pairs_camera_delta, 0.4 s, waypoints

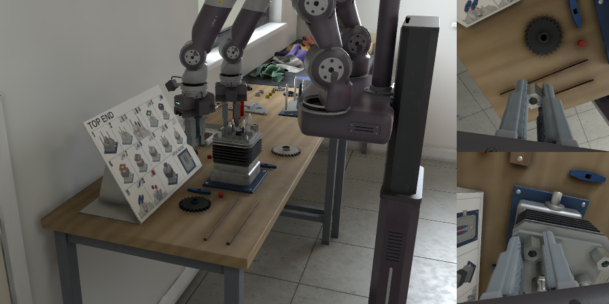R 8 -93 1678, 0 93 36, 100 -1 3, 24. L -86 -32 1405, 0 93 36, 81 -21 54, 16. Base. Camera 694, 0 -93 -36

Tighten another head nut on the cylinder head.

R: position x=+0 y=+0 z=+0 rotation rx=-0.3 ry=-47.4 rz=-18.5 grip=-12 | L: position x=+0 y=+0 z=+0 grip=-16 | base forward=+0 left=+0 turn_left=+0.0
